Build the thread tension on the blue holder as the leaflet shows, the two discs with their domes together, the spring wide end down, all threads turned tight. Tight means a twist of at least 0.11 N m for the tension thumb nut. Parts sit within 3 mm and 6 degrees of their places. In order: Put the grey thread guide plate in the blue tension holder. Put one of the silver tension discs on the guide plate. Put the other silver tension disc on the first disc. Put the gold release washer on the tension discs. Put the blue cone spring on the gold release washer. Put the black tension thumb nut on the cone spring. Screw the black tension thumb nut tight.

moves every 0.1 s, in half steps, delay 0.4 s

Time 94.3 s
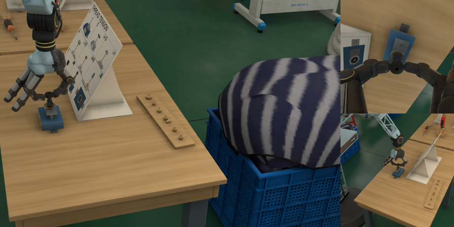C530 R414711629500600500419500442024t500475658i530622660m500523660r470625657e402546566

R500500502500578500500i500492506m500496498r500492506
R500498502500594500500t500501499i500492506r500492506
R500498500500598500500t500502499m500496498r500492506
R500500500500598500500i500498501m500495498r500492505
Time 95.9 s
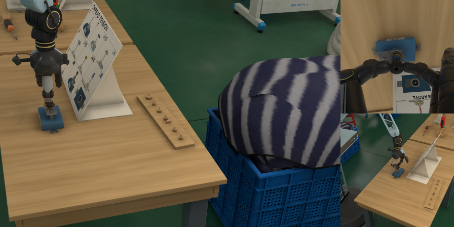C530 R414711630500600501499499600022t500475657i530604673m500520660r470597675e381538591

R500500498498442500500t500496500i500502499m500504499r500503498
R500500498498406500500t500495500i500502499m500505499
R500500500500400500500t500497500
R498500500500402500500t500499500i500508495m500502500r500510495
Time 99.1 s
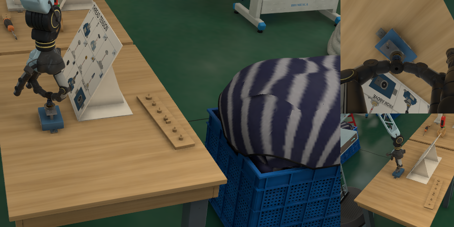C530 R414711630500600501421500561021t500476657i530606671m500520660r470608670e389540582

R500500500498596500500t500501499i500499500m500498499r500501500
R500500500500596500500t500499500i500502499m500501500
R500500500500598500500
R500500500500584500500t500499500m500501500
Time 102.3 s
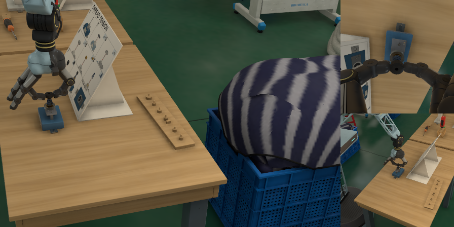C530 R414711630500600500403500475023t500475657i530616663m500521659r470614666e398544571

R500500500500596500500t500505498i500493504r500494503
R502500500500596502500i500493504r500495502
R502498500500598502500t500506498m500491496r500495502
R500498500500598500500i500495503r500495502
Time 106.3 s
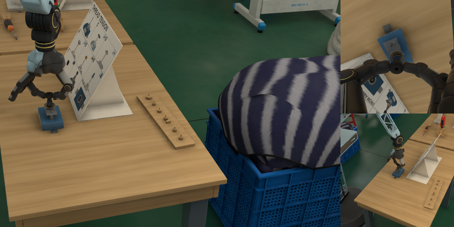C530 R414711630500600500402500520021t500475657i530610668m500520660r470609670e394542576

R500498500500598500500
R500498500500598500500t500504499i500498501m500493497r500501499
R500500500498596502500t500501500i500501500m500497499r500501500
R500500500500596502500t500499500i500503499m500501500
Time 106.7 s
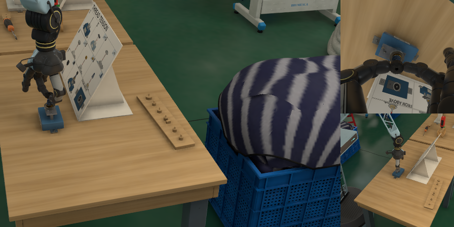C530 R414711630500600500447500585021t500475657i530599674m500520660r470606671e386539585

R500500500500598500500r500502499
R500500500500584500500t500499500
R500500500500516500500t500499500m500501500r500499501
R500500498500444500500t500497500m500503500r500499500
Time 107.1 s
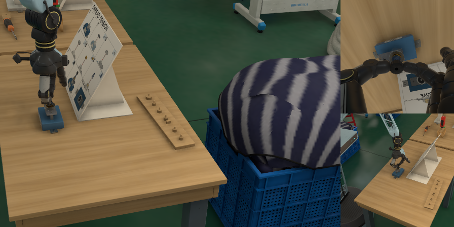C530 R414711630500600500508500600022t500475658i530597675m500520660r470605672e381538591

R500500498500408500500t500494500i500508495m500506499r500506496
R500500500500400498500t500495500i500516490m500506499r500507495
R500500500500400498500t500498500i500516490m500503500r500516489
R498500500500402500500t500501500i500514490r500510492
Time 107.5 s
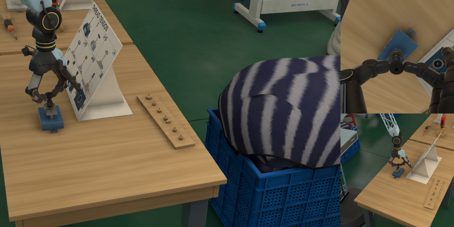C530 R414711630500600500554500584025t500474658i530599674m500522660r470607671e377538595

R500500500500402500500i500511492
R500500500500402500500i500509493r500505496e525506469
R500498498500404500500r500505496
R498500500500404500500r500506495
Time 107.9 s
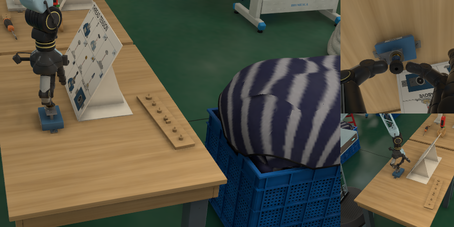C530 R414711630500600500478500598035t500469658i530614665m500527660r470613667e385539587

R500500498500404500500r500505496
R500500498500402500500i500501499r500505496
R500500498500402498500r500505496
R500500500502404498500t500501500m500498500r500506495
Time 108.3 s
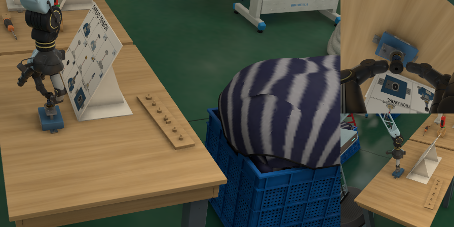C530 R414711630500600500419500558033t500471657i530624658m500527660r470617664e391541579

R500500500500404500500t500505500m500495500
R500500498500410500500t500508500m500495500
R500500498500444500500t500504500m500495500
R500500500500480500500t500499500m500495500
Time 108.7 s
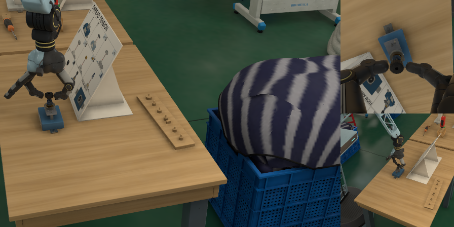C530 R414711630500600500401500489033t500471658i530624657m500527660r470621660e398544571

Rm500499500
Rt500500499i500498502m500497498r500501499
R500500500500508500500t500504498i500493506m500494496r500497503
R500500500500540500500t500503499m500495498r500492507
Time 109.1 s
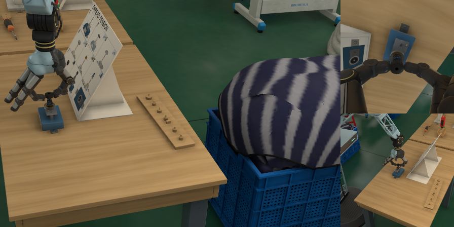C530 R414711629500600500419500442024t500475658i530625657m500523660r470623658e403546566

R500500502500578500500i500492506r500491507
R500500502500596500500i500492506
R500500502500598500500t500503499i500492506m500494498r500494504
R500500502500598500500i500492505r500492505
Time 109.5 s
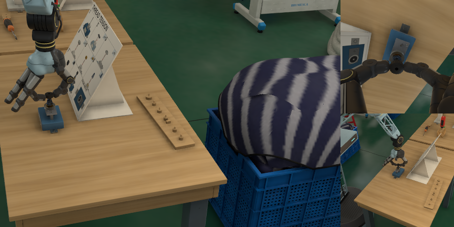C530 R414711629500600500417500445023t500475657i530621660m500521659r470622660e402546567

R500500500500598502500t500504499i500492505m500493497r500492505
R500500500500598502500t500505498i500492505m500492496r500492505
R500500500500598500500i500492505m500491496r500492505
R500500500500596500500i500492505r500493504
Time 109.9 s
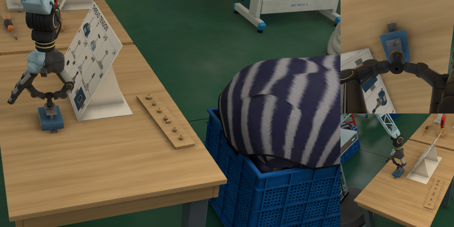C530 R414711630500600500400500502023t500475657i530613666m500521660r470613666e396543573

R500500500500596500500t500506498i500494503
R502500500500598500500m500491496
R500498500500598500500t500504498i500499500m500493497
R500498500500596502500t500501499i500502499m500497499r500501500
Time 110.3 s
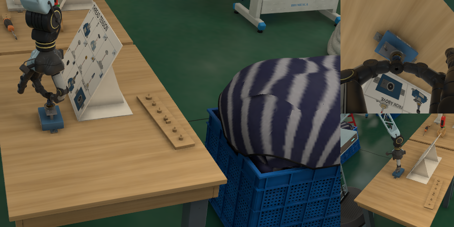C530 R414711630500600500427500568021t500475657i530604672m500520659r470604672e389540581

R500500500500596502500t500499500m500500499
R500500500500596500500m500501500
R500500500500584500500t500499500
R500500500500518500500t500499500m500501500
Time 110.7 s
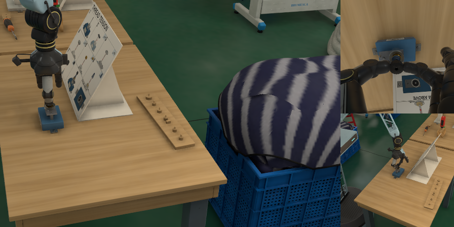C530 R414711630500600500491500600021t500475657i530598675m500520660r470599675e383539589

R500500498498444500500t500496500m500503500
R500500498498406500500t500495500m500504499
R500500500500400500500m500503500
R500500500500400500500t500499500i500507496m500503500r500507496e527502469
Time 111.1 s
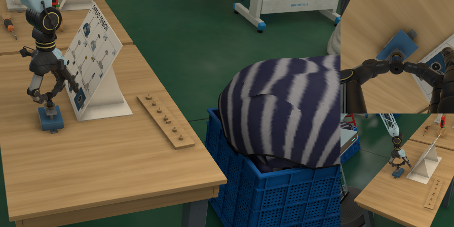C530 R414711630500600501558500581024t500474657i530600674m500521660r470601675e377538595

R500500498500402500500i500516490r500515490
R498500500500402500500i500516490r500515490
R500500500502404500500i500516489
R500498500502404500500i500511491r500509493
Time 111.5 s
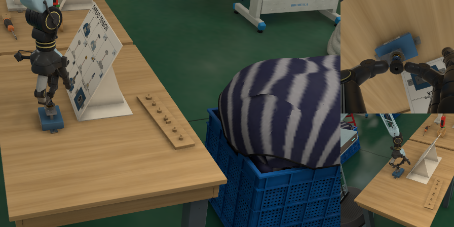C530 R414711630500600500505500600031t500470657i530600674m500525659r470601675e382539590

R500500498500404498500r500507494
R500500498500402498500i500504496
R498500500500402500500i500503498r500505496
R500500498500404500500r500505496
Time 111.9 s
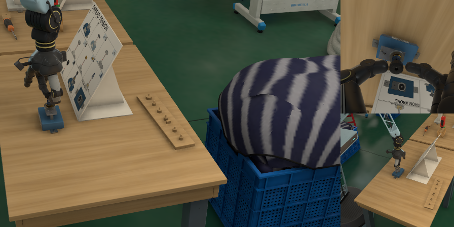C530 R414711630500600500437500578033t500470657i530616664m500526660r470616665e388540583

R500500500500404500500t500502500m500499500
R500500498500404500500t500505500m500495500
R500500498500410500500t500509500
R500502500502444500500t500504501
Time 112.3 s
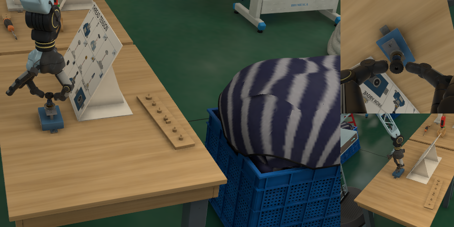C530 R414711630500600500400500507033t500470657i530624657m500526660r470622660e397543573

R500500502500480500500t500498500m500495500
R498500502500498500500t500498500m500499500
Rt500500499i500498502m500496498r500500499
R500500500500508500500t500504498i500494505m500494497r500496503
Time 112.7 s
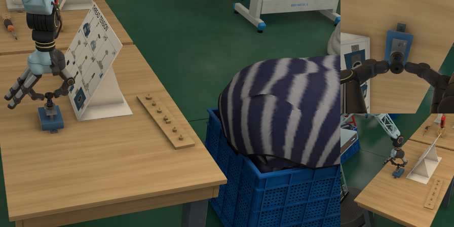C530 R414711629500600500417500444024t500475657i530625657m500523660r470623659e403547565

R500500500500542500500t500506498i500493506m500492496r500493506
R500500500500576500500t500505498i500492506r500493506
R500498500500594500500t500506498i500492506m500491497r500494504
R500498500500598500500i500492506r500495504
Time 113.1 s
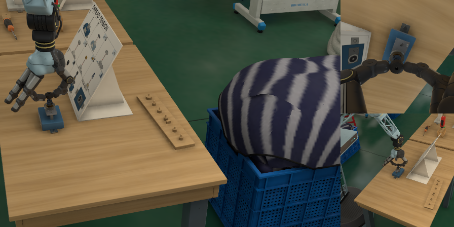C530 R414711630500600500419500441025t500474658i530624657m500521660r470622659e403547565

R500498500500598500500i500492505r500496503
R500500500500598500500t500506498i500492505m500491496r500494504
R500500500500598502500i500492505r500497502
R500500500500598502500i500492505r500499500
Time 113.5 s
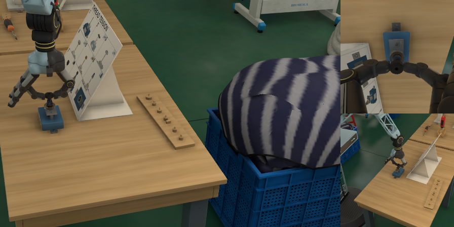C530 R414711630500600500400500492021t500475657i530614665m500520659r470611668e397543573

R500500500500598500500i500492504r500499500
R500500500500596500500
R500500500500596500500r500495503e464492543
R502500500500598500500t500504498i500498501m500493497r500496502
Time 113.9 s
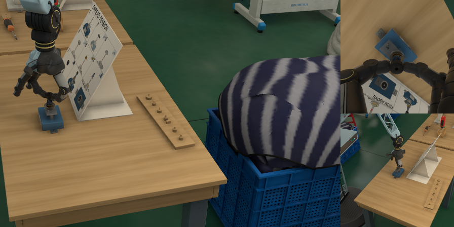C530 R414711630500600500415500553021t500476657i530606671m500520660r470606671e392541579

R500498500500598500500t500501499i500501500m500497499r500499500
R500500500500596500500t500499500m500500501r500503498
R500500500500596502500m500501500
R500500500500584502500t500499500
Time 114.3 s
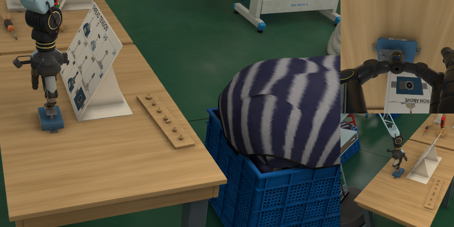C530 R414711630500600500472499596021t500476657i530598675m500520660r470605672e385539587

R500500500500518500500t500499500m500501499
R500500500498444498500t500497500m500503499
R500500500498408498500t500495500i500509495m500506499r500506496
R500500500500402500500t500495501i500515491m500505500r500512492
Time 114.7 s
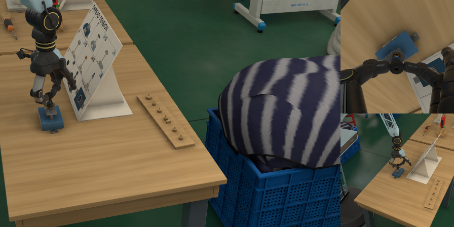C530 R414711630500600500550500587024t500474658i530599675m500522661r470605671e377538595

R500500500500402500500t500498500i500516490r500515489
R500498498500402500500i500513490r500512491
R498500500500402500500t500501500i500511491r500508493
R500500500500404500500i500509493r500505496
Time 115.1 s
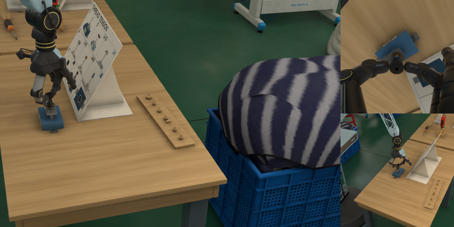C530 R414711630500600500515500599031t500471658i530603673m500525660r470608669e381539591

R500500498500404500500
R500500498500404500500i500503497
R498500498500404500500
R500500500500404500500t500502500i500501499m500499500
